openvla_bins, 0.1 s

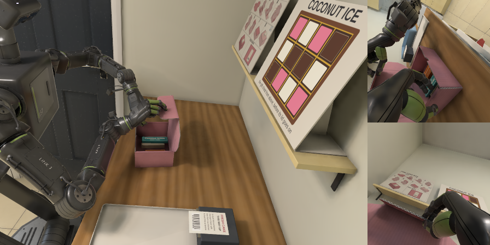R -84 -51 1005, 86 3 51, 31 -82 -48, 0, tips 15 40 124, 23 52 124, 5 55 125, -10 43 56, -22 42 51. L -189 -9 1182, 41 74 53, -14 -52 84, 32, tips 15 -24 124, 24 -71 125, 6 -71 124, -10 -41 60, -22 -40 54. Base. Camera 706, 10 -85 -51

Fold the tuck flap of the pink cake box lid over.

121 127 127 128 124 131 0 127 128 127 128 128 128 128 129 128 128 128 128 128 128 128 124 119 128 128 124 130 83 128 128 128 128 128 128 128 128 128 128 127 130 127 128 130 128 128 128
